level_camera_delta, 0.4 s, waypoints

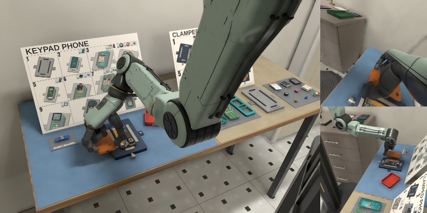R -126 628 606, 15 96 -23, -87 2 -48, 31, tips 21 22 135, 21 90 136, 8 54 76, -14 51 68. Camera 682, 4 60 80, 100 -7 0

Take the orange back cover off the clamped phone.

R432510446508498503485t500509498i501491497m500500500r500500500
